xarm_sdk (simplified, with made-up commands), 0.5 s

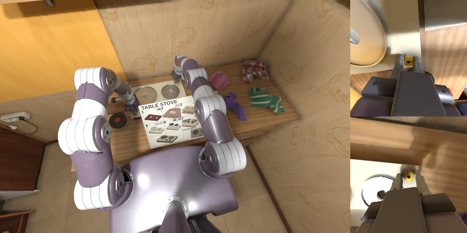R 690 -200 79, 26 1 -97, 28 -96 7, 37. L 500 134 71, 0 0 -100, -94 34 0, 27. Base. Camera 8 -14 827, 46 -11 -88, -23 -97 0
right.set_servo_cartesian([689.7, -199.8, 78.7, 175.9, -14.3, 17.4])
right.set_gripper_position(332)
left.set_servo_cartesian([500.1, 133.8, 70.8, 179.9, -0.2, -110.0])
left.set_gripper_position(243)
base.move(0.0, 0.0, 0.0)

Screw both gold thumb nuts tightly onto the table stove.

right.set_servo_cartesian([689.3, -200.5, 77.9, 171.8, -12.3, 35.8])
right.set_gripper_position(142)
left.set_servo_cartesian([500.3, 132.9, 70.6, 180.2, 0.3, -162.7])
left.set_gripper_position(378)
base.move(0.0, 0.1, 0.0)
